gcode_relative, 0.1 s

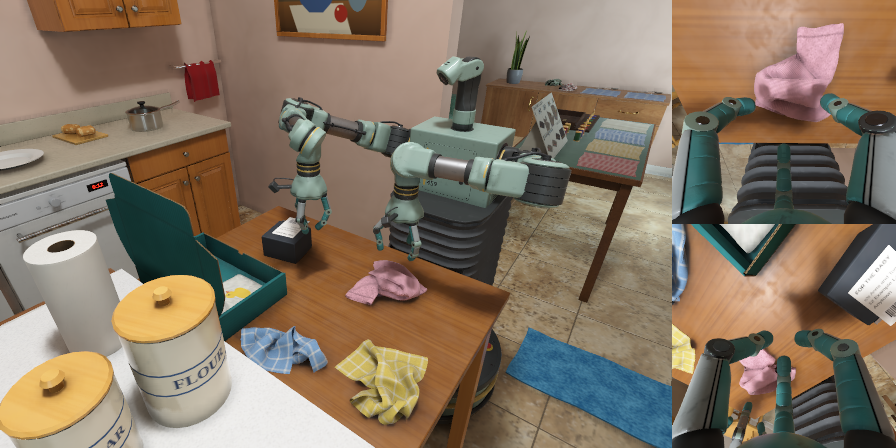R 524 -203 177, 5 0 -100, -97 -25 -5, 29, tips 0 -23 147, 20 11 147, -20 11 147. L 427 29 145, 0 0 -100, 51 -86 0, 80, tips 0 54 147, 39 -22 147, -39 -22 147. Base. Camera 1211 426 710, -68 -54 -50, -61 79 -1

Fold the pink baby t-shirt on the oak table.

T1 G91 G1 X-0.7 Y6.1 Z-3.2 A-0.1 B0.6 C0.0 S29.4
T2 G91 G1 X-2.8 Y2.3 Z-1.0 A0.0 B0.0 C3.5 S59.7
T2 M100 (thumb) 0.0 -2.4 0.0
T2 M100 (index) -3.9 1.8 0.0
T2 M100 (middle) 3.9 1.8 0.0
